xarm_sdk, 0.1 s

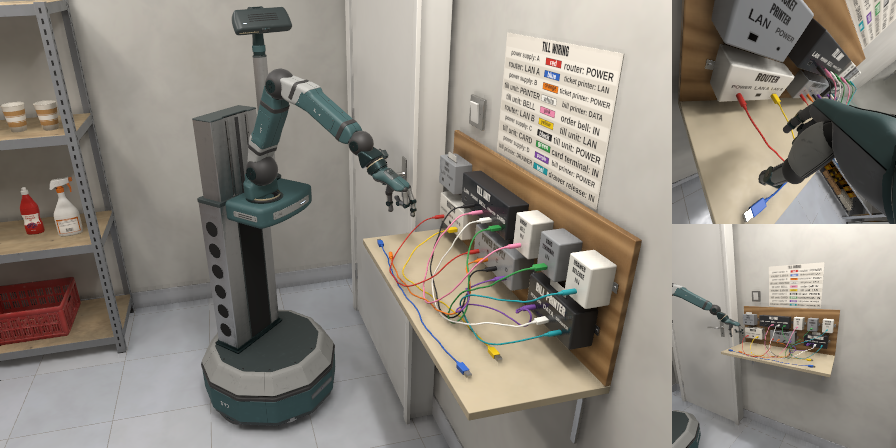R 646 -31 998, 11 8 -99, 97 -20 9, 47, tips 15 4 125, 15 89 125, 6 44 74. Base. Camera 1376 -1411 1664, -53 74 -41, 82 56 -3
arm.set_servo_cartesian([646.3, -31.3, 997.9, 174.6, -5.7, 78.8])
arm.set_gripper_position(420)
arm.move_thumb(15.1, 4.0, 124.6)
arm.move_index(15.1, 89.1, 125.2)
arm.move_middle(6.2, 43.8, 73.8)
base.move(0.0, 0.0, 0.0)

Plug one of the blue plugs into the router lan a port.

arm.set_servo_cartesian([633.9, -41.5, 993.1, 172.5, 0.5, 84.7])
arm.set_gripper_position(274)
arm.move_thumb(15.2, 16.4, 124.6)
arm.move_index(15.1, 76.2, 125.2)
arm.move_middle(6.2, 43.8, 74.0)
base.move(0.1, 0.0, 0.0)
